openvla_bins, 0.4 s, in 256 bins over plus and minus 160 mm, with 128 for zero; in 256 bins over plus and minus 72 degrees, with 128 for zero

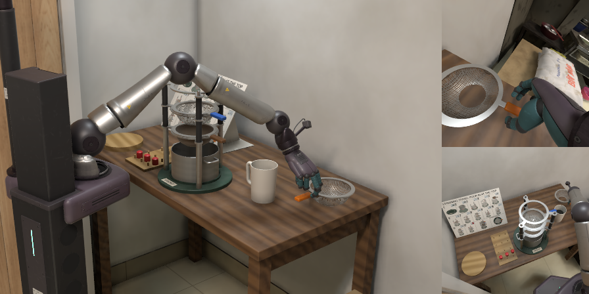R 277 134 2022, 8 84 53, 62 37 -69, 45, tips 15 17 124, 24 76 125, 7 76 125, -10 40 66, -22 39 59. Base. Camera 937, 1 -93 -36

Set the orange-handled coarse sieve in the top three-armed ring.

128 135 130 128 128 128 97 128 129 128 127 127 128 127 127 128 128 129 128 128 128 128 128 128 128
